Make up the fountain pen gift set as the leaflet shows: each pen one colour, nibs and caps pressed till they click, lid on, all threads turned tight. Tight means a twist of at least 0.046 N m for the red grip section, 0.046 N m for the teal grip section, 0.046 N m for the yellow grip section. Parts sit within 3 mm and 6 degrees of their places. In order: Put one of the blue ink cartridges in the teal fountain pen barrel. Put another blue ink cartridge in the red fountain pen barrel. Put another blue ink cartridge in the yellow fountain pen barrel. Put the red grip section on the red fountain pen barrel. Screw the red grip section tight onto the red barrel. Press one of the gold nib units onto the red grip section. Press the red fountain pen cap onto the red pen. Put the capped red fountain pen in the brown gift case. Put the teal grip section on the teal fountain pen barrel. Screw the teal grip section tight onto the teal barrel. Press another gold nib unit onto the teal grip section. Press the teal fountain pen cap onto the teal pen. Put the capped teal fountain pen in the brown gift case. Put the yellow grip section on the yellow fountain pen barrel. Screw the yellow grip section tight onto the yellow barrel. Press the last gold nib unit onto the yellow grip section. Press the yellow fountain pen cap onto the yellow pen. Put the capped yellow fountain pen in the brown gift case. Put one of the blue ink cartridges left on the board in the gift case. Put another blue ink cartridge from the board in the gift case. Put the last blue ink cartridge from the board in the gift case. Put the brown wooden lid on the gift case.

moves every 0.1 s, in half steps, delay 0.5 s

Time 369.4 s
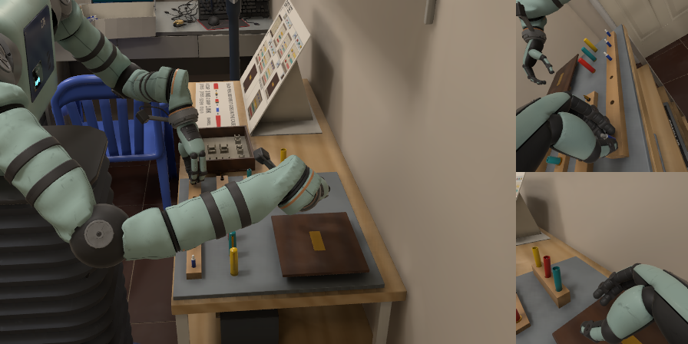C530 R515649478468576556587500550031t513518605i520561605m505561606e441626419 L462661523500600500442500582003t513469604i520453605m506454605e412635603

Lt500496499i499502500m499503499
hold
hold
L498476501t500497499i500501500m500502499
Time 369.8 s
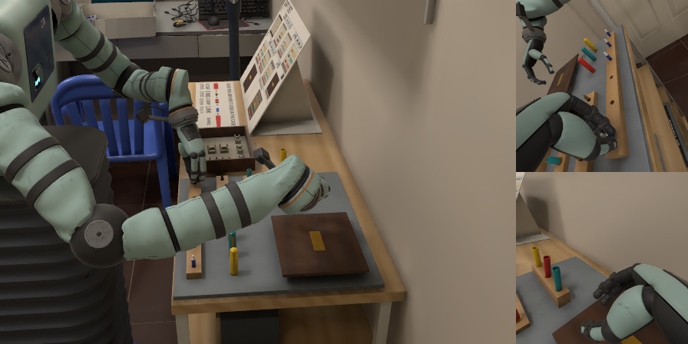C530 R515649478468576556587500550031t513518605i520561605m505561606e441626419 L462661523500600500442500582001t513468604i520455605m506454605e412635603

L501454502
L522442505t500498499
L548440509499500498500t500499500m500501500
L573446514i500500499e550466497
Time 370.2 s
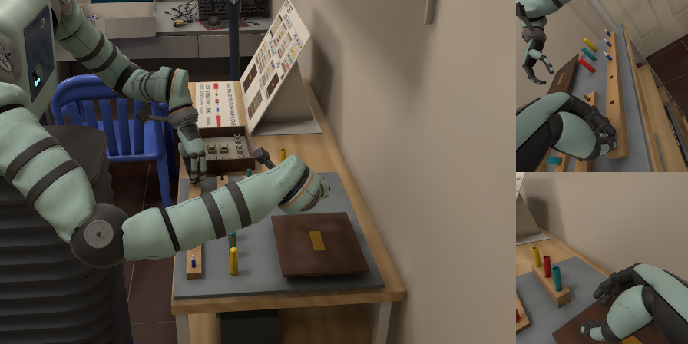C530 R515649478468576556587500550031t513518605i520561605m505561606e441626419 L462661523500600500442500582000t513467604i519455605m505455605e412635603

L592454518496500498500t499499500e551468488
L598456519i500499500e549464487
L596458520497500497500m500501499e548462482
L588462520t500499499e541468480
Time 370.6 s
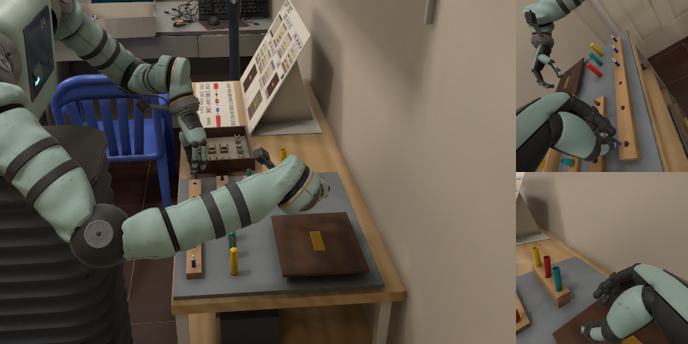C530 R515649478468576556587500550031t513518605i520561605m505561606e441626419 L466651524500600500442500582000t513468604i520455605m505455605e420629604

L580470516496500495500e537474479
L570486514e529482478
L557502512t500498500i500501500
L542508509500498497500t500494498i500503499m500503498
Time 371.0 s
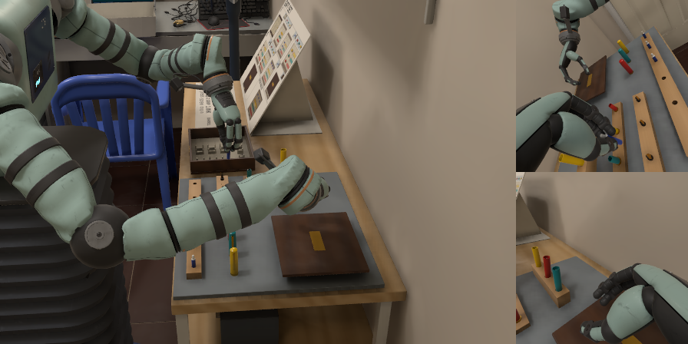C530 R516649478468576556587500550031t513518605i520561605m505561606e441626419 L487641527501600498443502582001t513468604i520454605m505455606e432621601

L531508508499498496500t500492498i499504499m500504498
L515504505t500493498
Lt500495498i499502499m500503499
Lt500497499m500502499
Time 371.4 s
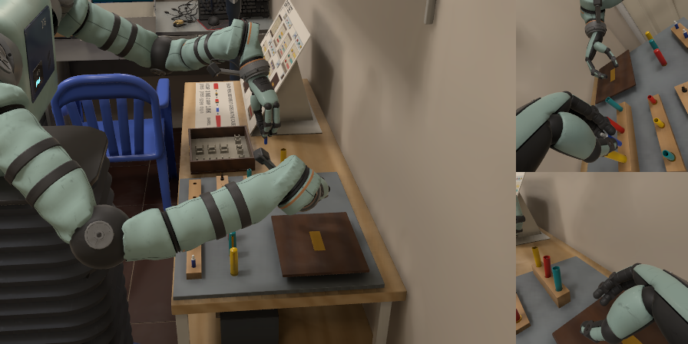C530 R515649478468576556587500550031t513518605i520561605m505561606e441626419 L504637530502600496443505582001t513468604i520454605m505455605e439616596

Lt499498499i500501499
Lt499499500m500501500
L500502500497500503500t499497499i500501500m499502499
L500506500495500504500t500494499i500502500m499503499
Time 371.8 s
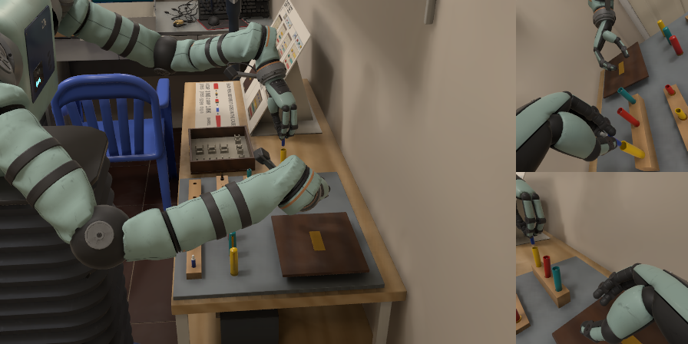C530 R515649478468576556587500550031t513518605i520561605m505561606e441626419 L510639531503600495442506582000t513467604i520455605m506455605e439616594

L498510501497500503500
L497514500t500496499
L497518500t500498499i500501499m500502499
L497520500t500499499m500501499
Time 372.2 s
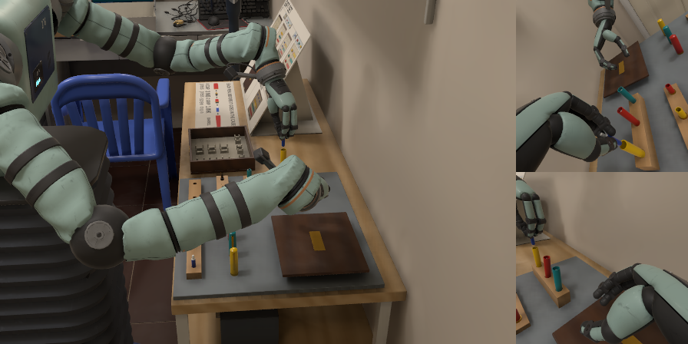C530 R515649478468576556587500550031t513518605i520561605m505561606e441626419 L510639531503600495442506581000t513468604i520455604m506455605e439616594

L497512500i499500500
Lt500499500m500501500
L497498503t500498500
Lt500497499i500502499m500502499
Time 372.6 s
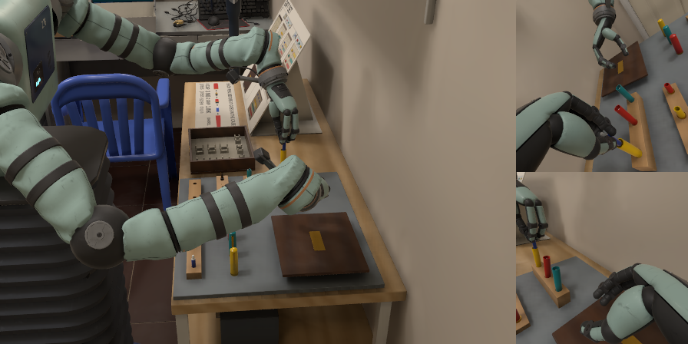C530 R515649478468576556587500550031t513518605i520561605m505561606e441626419 L510643531501600493442507581000t513467604i520455605m505455605e439617593

Lt500497499i500501499m500502499
Rt500498500i500503500m500502500 Lt500499500i500501500m500501500
Rt500497500 Li500500501
Rm500502500 L497494500t500501500i500499500m500499500
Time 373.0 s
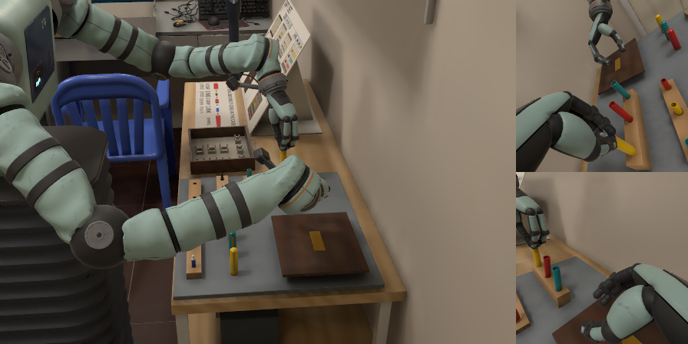C530 R515649478468576556587500550031t513518605i520561605m505561606e441626419 L510645531501600493442507581000t513468604i520455605m505455605e438618593

Lt500501500i500498500m500498500
L498494501t500502500i500497500m500497500
L498494501t500503500i500497500m500497500
L498490501t500506500i500494500m500493500
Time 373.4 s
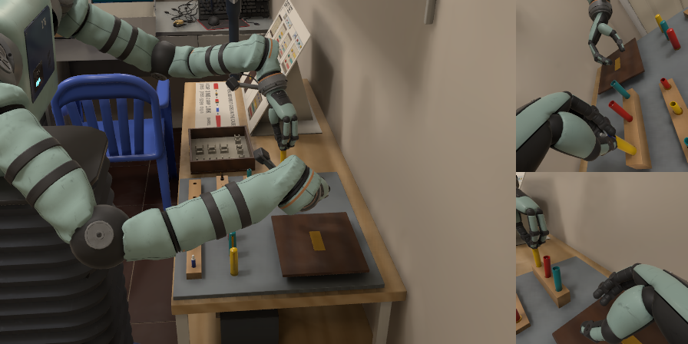C530 R515649478468576556587500550033t512517605i520562605m505562606e441626419 L510645531501600493442507581000t513468604i520455605m505455605e438618593

L498474504496498501500t500511500i500489500m500489500
R497494503499498498500 L496458511491492505500t500514500i500486500m500486500
R488484513495488491500 L495466531479476515500i500489500m500489500
R477470525493476482500 L495482552468462525500
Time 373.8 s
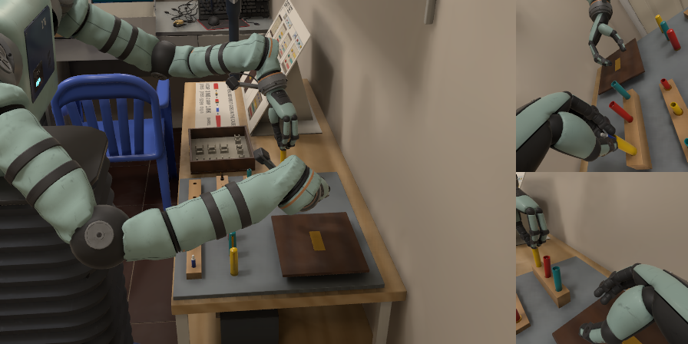C530 R515649478468576556587500550036t512515605i520564605m505563606e441626419 L510645531501600493442507581004t513469605i520452605m505453606e438618593

R467458539488464474500 L494488563459454529500
R458452549484454466500 L493490566455452531500i500499500
R450456556483448462500 L494498563459454529500
R447468558480444459500 L493506556464456528500
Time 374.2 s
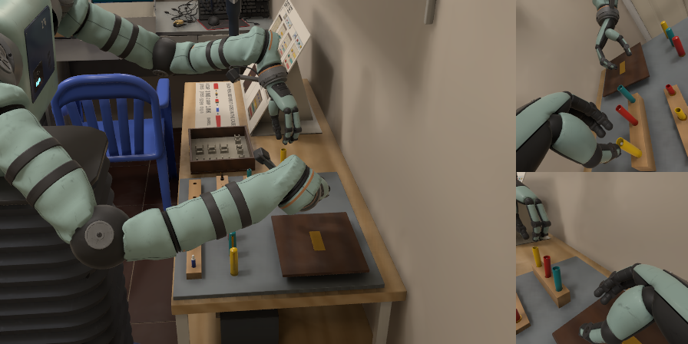C530 R515648479468577555586499552036t512515605i520564605m505563606e441626419 L510639533499599487438509578027t513480605i520441605m505441606e438617597

R447480558479442457500 L492526546469464522500e460530508
R446494557480442459500 L494546536475472516500e463536497
R452518549486450465500 L495546525482478513500e474528494
R463542537488462474500 L496536517489486509500
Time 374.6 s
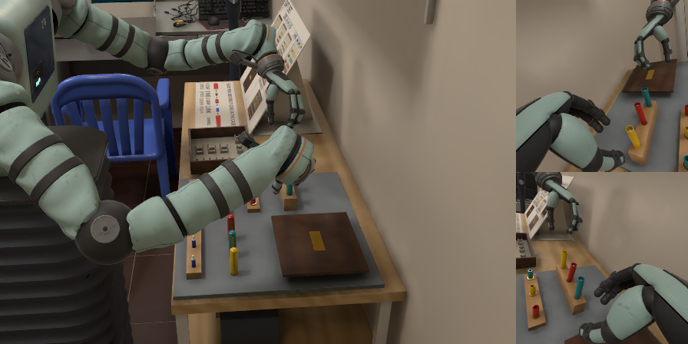C530 R508640487473589537565489575036t512515605i520564605m505563606e444623420 L509637546486588455413511548035t512485604i520437605m505436605e429620606

R480556520493478485500 L497518508495494504500
R491562505 L497504500498498501500
R496552498e478528514
R499538498
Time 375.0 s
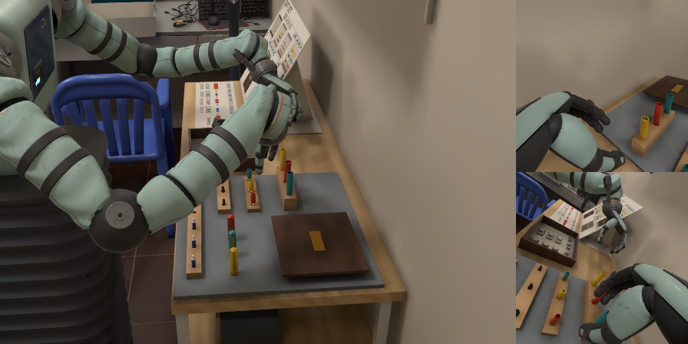C530 R497639500493599514523488597036t512515605i520564605m505563606e446624425 L508644555487573433402503522036t512485604i520437605m505436605e421627607

R497520500
hold
hold
hold
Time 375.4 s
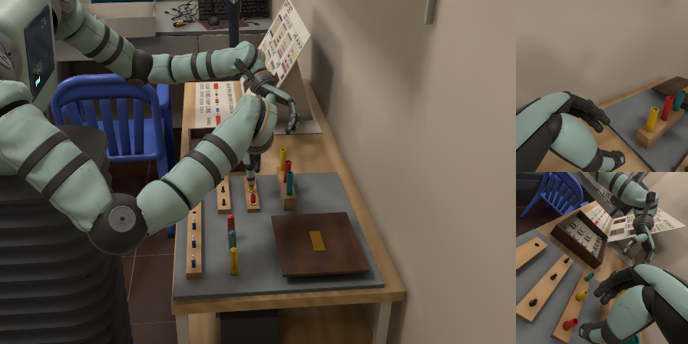C530 R494651503500600509509491599036t512515605i520564605m505563606e442629429 L508647556488570430401500517036t512485604i520437605m505436605e419628607

hold
hold
R500496497 L497496497
L499496496
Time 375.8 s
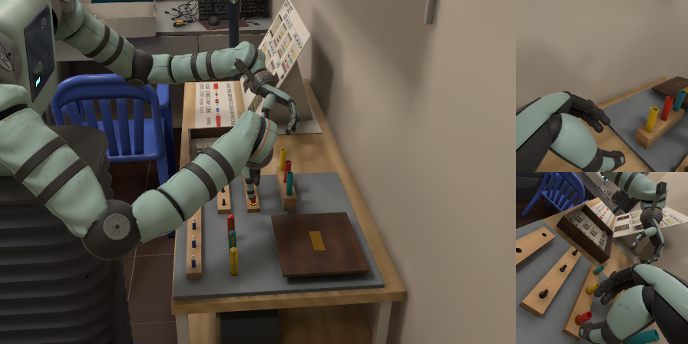C530 R494656503500600509509491599036t512515605i520564605m505563606e441631430 L508647556488570430401500517036t512485604i520437605m505436605e419628607

R497498497
R497498497
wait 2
R500502500499498498500t500506500i500495500m500494500
R500508500
R498510501t500506500m500494500
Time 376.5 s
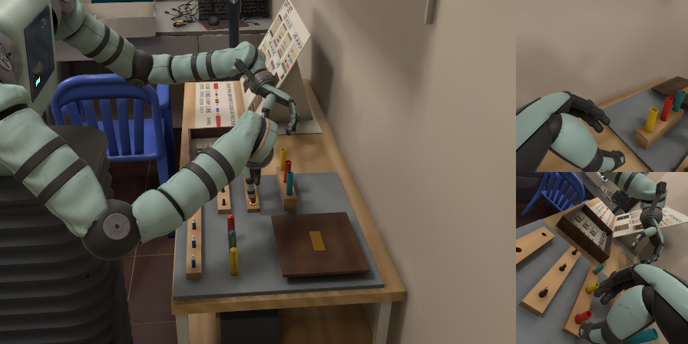C530 R494656503500600509509491599036t512515605i520564605m505563606e441631429 L508647556488570430401500517036t512485604i520437605m505436605e419628607

R497512500502500499500t500505500i500496500m500494500
R499510498t500505500i500496500m500494500
R499508498t500505500i500496500m500494500
R497506500t500504500i500496500m500494500
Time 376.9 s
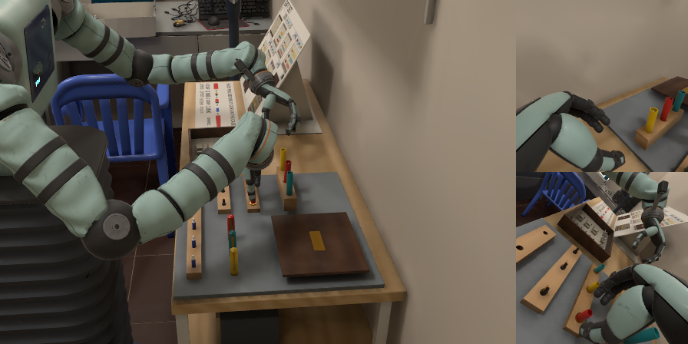C530 R494657503501600509508491599029t512518605i520560605m505559606e441631430 L508647556488570430401500517036t512485604i520437605m505436605e419628607

R497504500t500505500i500496500m500494500
Rt500505500i500496500
Rt500505500i500495500
Rt500504500i500495500
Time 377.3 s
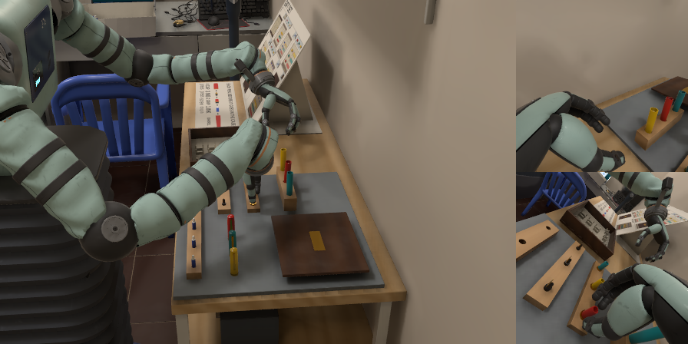C530 R494660503501600509508491599018t513524605i520556605m505553606e440632430 L508647556488570430401500517036t512485604i520437605m505436605e419628607

Rt500501499i500497500
Rt500504498i500500499m500497498
Rt500506498i500500499m500496498
Ri500499499m500495498
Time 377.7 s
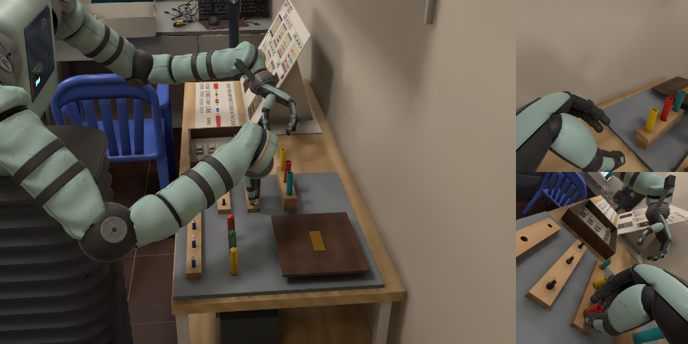C530 R494661503501600509508491599008t513529605i520551605m505547606e439632430 L508647556488570430401500517036t512485604i520437605m505436605e419628607

Rm500496499
hold
hold
R499474498
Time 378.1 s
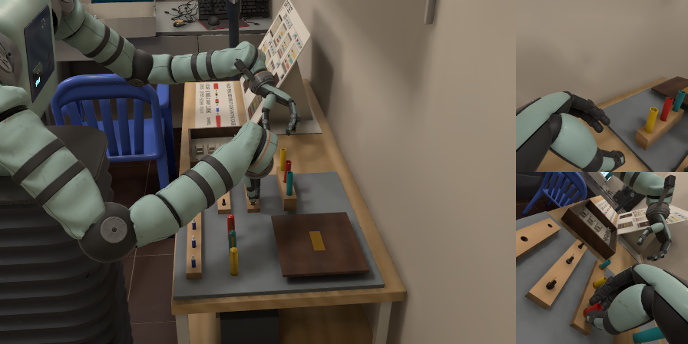C530 R494661503501600509508491599004t513531604i520549605m505546605e439632430 L508647556488570430401500517036t512485604i520437605m505436605e419628607

R499446498
R503422503
R510412512 L497496497
R532424531e550456534 L499490480497494500500
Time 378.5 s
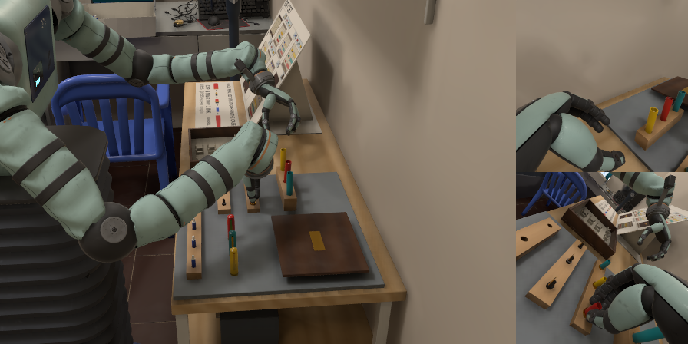C530 R494661503501600509508491599003t513532604i520549605m506545605e439632430 L508647556488570430401500517036t512485604i520437605m505436605e419628607

R553446547498500501500e552456561 L502484459492486499500
R556468550 L503484439487482500500
R551486544t500506498i499497499 L503486426486478502500
R539498533t501507498m499496498 L503492429487478500500
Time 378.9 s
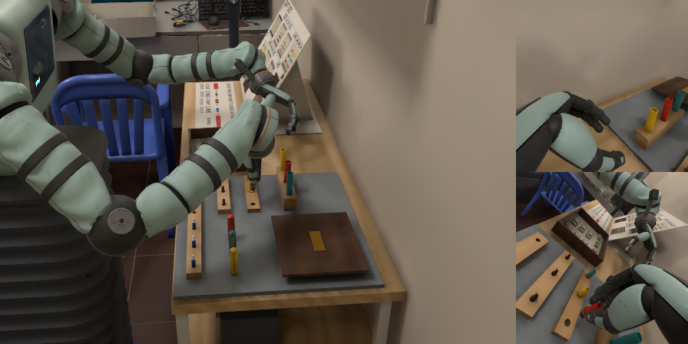C530 R496645504501600509508491599003t513532604i520549605m506545605e446625429 L508647556488570430401500517036t512485604i520437605m505436605e419628607

R525506523t501508498 L502498438487482498500
R512506514 L500502450490486498500
R503500503t500507498 L500502463493488501500
R499498498i499496499m500496498 L499500480
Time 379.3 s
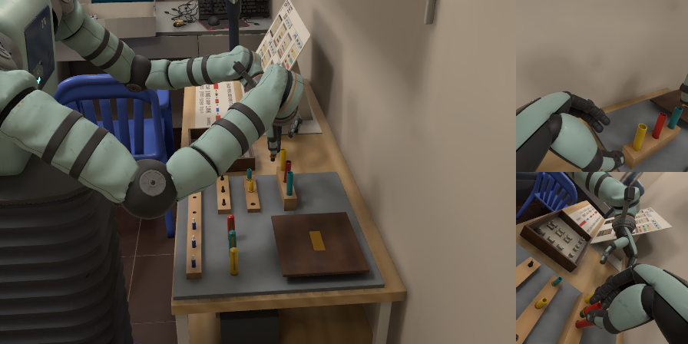C530 R508638514500600508508492599003t513532604i520549605m506545605e456616442 L509645543497564423400500503036t512485604i520437605m505436605e419632602

L498498494499498498500
hold
hold
hold
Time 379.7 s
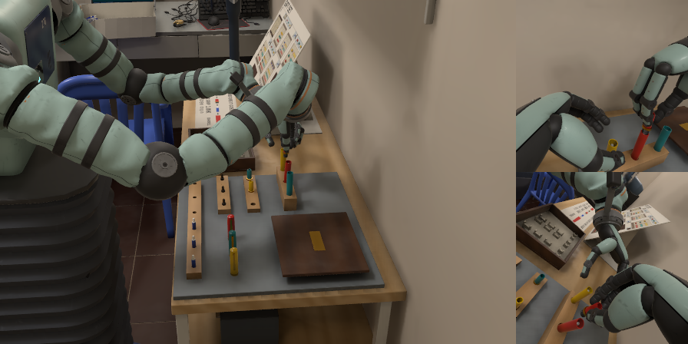C530 R512639518500600508508492599002t513533604i520549605m505545605e458615446 L510645532507558419400500492036t512485604i520437605m505436605e417637594

R505502488511478504500 L500510479t500497500i500503500m500503500
R512506480518458506500 L503524461t500495500i500505500m500505500
R510506487514470504500 L503528455t500495500i500505500m500505500
R502506496504490502500 L502526456t500495500i500505500m500505500
R496504498 L500520466500500500500t500496500i500505500m500505500
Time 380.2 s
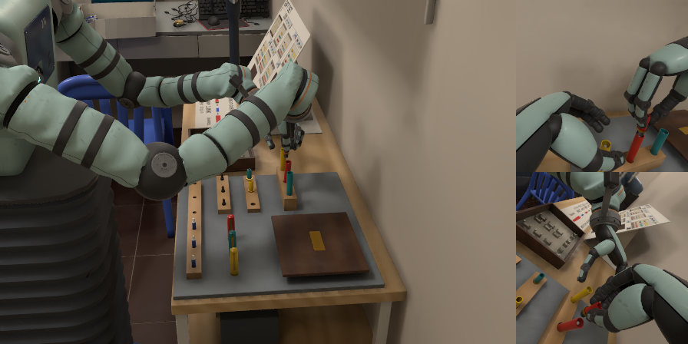C530 R512639518501600508508492599002t513533604i520549605m505545605e458615446 L510645531508557419400500491036t512485604i520437605m505436605e417637593

R493502501497500497500 L499514474t500496500i500505500m500505500
R489500509491500492500 L498506486t500496500i500505500m500506500
R488500513485500489500 L499500496t500496500i500505500m500506500
R489500509489500491500 Lt500496500i500505500m500506500
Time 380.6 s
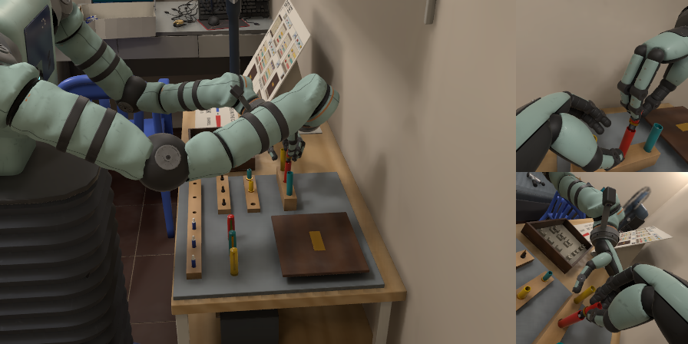C530 R514641515495598518488482598002t513533604i520549605m505545605e459612449 L511651524508558419400500491027t513481604i520441605m505441605e418639586

R494502502496508495500t499507498 Lt500495500i500505500m500506500
R496502498499544498500 Lt500495500i500505500m500504500
R495502497500582500500e469550464 Lt500495500i500504500m500500499
R493502498500598500500 Lt500497499i500502499m500503498
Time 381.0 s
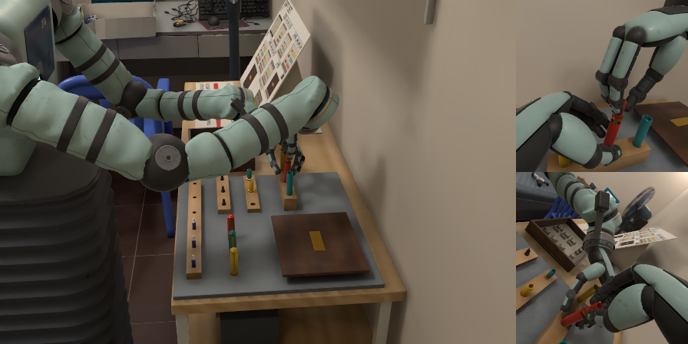C530 R513642516499599512487488598002t513533604i520549605m505545605e459613450 L511654519507557418400500491016t513476605i520447605m505447606e418640583

R494500500502600499500 Lt501493497i499504498m500506497
R494500502502600499500e467542517 Lt501492497i499505498m500507497
R494502502502602499500
R495500504500604500500t502505498i500498499m500501501e485516550 Li499505498
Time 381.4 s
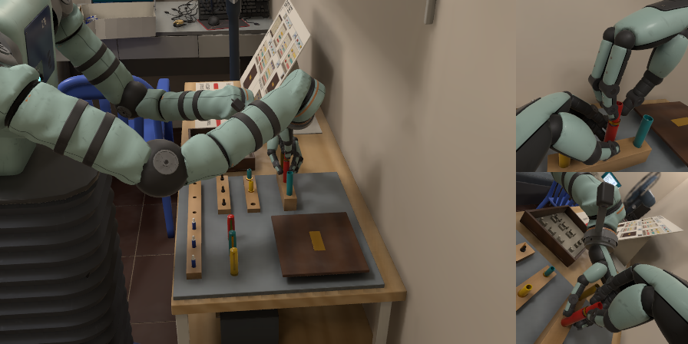C530 R512643517504600507510492599001t512533604i520549605m505545605e455619444 L512654519507557418400500491009t513473605i520451606m505451607e418640583

R495500504500604500500t502504499m500502502e509486548
R497500503499604498500t502502499i500498500m500503502e518474558
R498498501497602497500t502503499i499495499m500502501
R500498503499602498500t503503499i499496499e483484612
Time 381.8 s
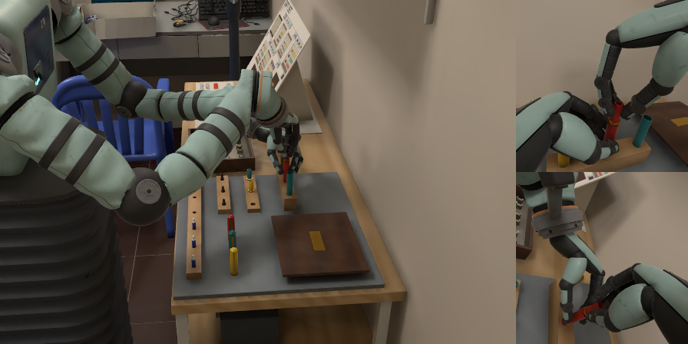C530 R511643517508600503576492564000t511534604i520549605m505542603e448628447 L512654519507558419400500491007t513471604i520452606m505451606e418640583

R498498504499596498500m500501501e492464602
R497498503496558498500i499497499 Lt501494498
R496498498497520500500 Lt501493498
Rm501502501
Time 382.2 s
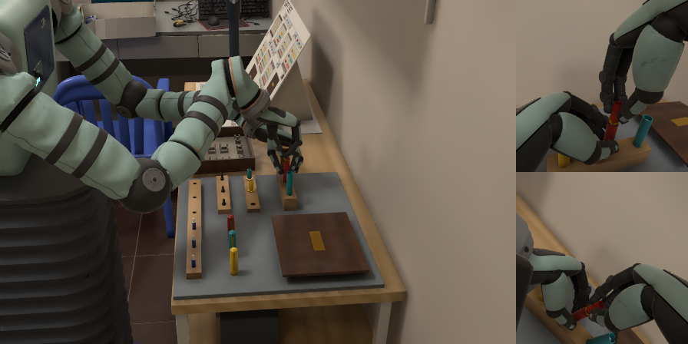C530 R511643517508600497599492492000t511535604i520549605m505542604e449625462 L512654519507558419400500491007t513471604i520452605m505451606e419640583

Rt503503499
Rt502502500i499498500e509494492 Lt501494498i499503499m500504498
R502498499507494505500t500501500i500499500m500501501 Lt500498500i500501500m500502500
R504498499515482511500t499500500i500500499m500501500e523492462 Lt500501500i500499500m500499500
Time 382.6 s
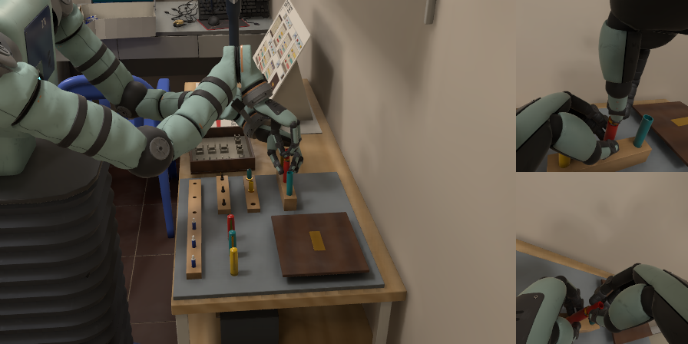C530 R511643518505600493580492441000t511534604i520549605m505542604e447620476 L512654519507557418400500491007t513471604i520452605m505451606e418640583

R502500496511450509500t500499499i500501499m500502500 Lt500502500i500499500m500499500
R500500494504416505500t500498500i500502500m500503501 Lt500503500i500499500m500499500
R498498494503400503500t500497500i500503500m500504501 Lt500503500i500498500m500498500
R496498495501396502500t500494500i500505500m500510501e528474394 Lt500503500i500497499m500497499
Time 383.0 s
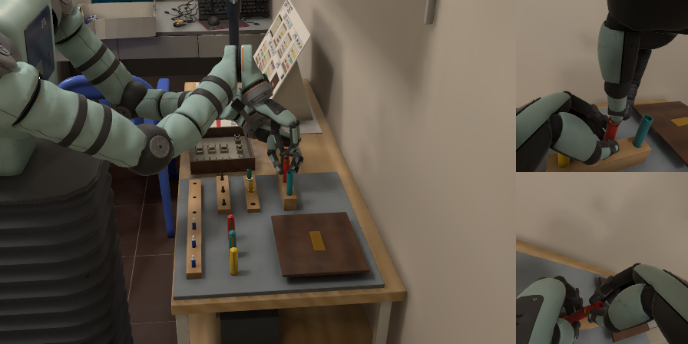C530 R511643518504600493580492441000t512534604i520550605m505542604e448620475 L512654519507557418400500491007t513471604i520451605m506451606e418640583

R497498497501394502500i499506500m500513501 Lt500501500m500497499
R499496498501396502500t501495500i499504500 Lt500501500i500497500m500497499
R499496498501396502500i500500501m500504501
R499496498501396502500i500497500 Lm500499500
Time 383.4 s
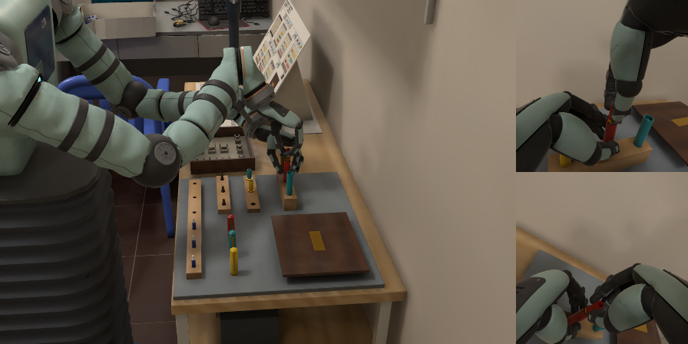C530 R512643518500600499599500483002t512532604i521551605m505542604e454619455 L512654519507557418400500491012t513473604i521449606m506449606e418640583

R502494499501396502500i500497500 Li499500500
R502494499501398502500t500499501e515480530
R500494500504398502500
R498496501503398500500
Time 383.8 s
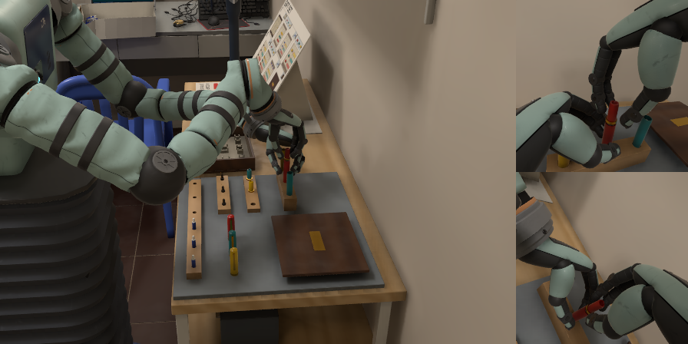C530 R511644518500600498581501559017t512527604i520557605m505555605e458613440 L511654519507557419400500491017t513475604i521446605m506445605e418640583

R498494501500404500500
R498496501500410500500
R497496503500436500500
hold
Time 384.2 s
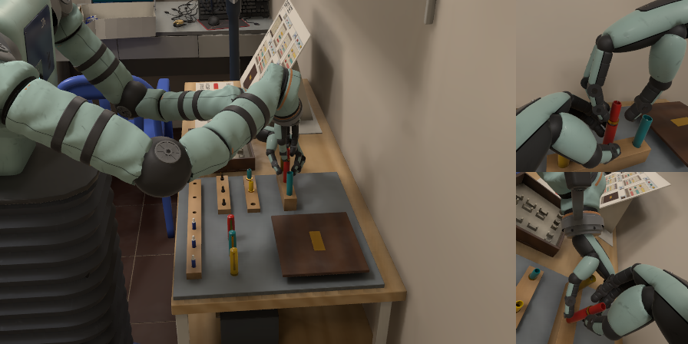C530 R512644517500600498515502599016t512525604i520554605m505554606e461608444 L512654519507558419400500491018t513476604i520445605m506445605e418640583

R495494497497496500500
hold
Rt500502500m500499500
Rt500506500i500496500m500494500 Lt500496500i500505500m500505500
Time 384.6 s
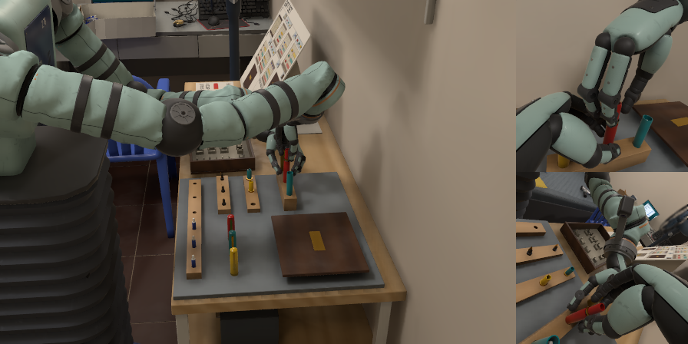C530 R512644518500600501447499585017t512525605i520554605m505554606e465595464 L512654519507557419400500491018t513476604i520446605m506445605e418640583

R497498500500502500500
R497498500500506500500t500506500i500495500m500494500 Lt500496500i500505500m500505500
R496496498500508500500t500502499m500499499 Lt500496500i500506500m500505500
R495496497499534498500t501505498m500497498 Lt500501500i500506500m500505500
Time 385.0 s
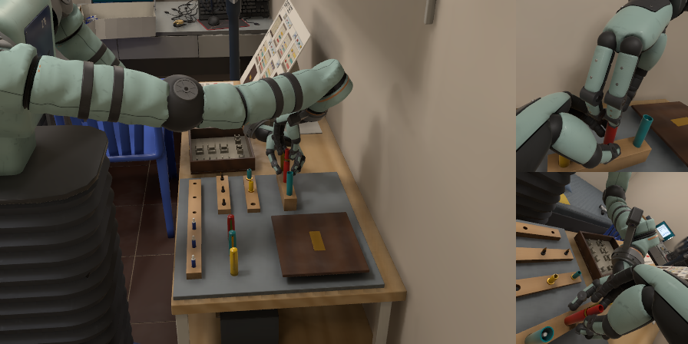C530 R512643518500600500443500582017t512525605i520554605m505554606e465594466 L511654519507557418400500491018t513476604i520446605m506445605e418640583

R495496497499574498500t501509497i499497499m500496498 Lt500499499i500501499m500501499
R493496495502596499500t501511496i499495498m500495498 Lt500494498i499502498m499502498
R495498497504602499500 Lt501489497i499503498m499503498
R496498498503604500500 Lt501489497m499505498
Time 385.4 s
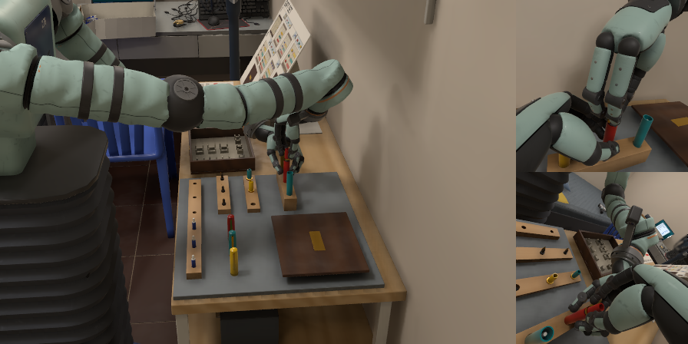C530 R512643518500600500445500584006t512530605i520550605m505548606e465595464 L512654519507557418400500491010t513472604i520450606m506449605e418640583

R496496501502604499500t502508498i499495498e486522459 Li499504499
R497496503502602499500t502507498i499494498 Lm500506497
R497498503502602499500m500496498 Li499505498
R497496500502602499500
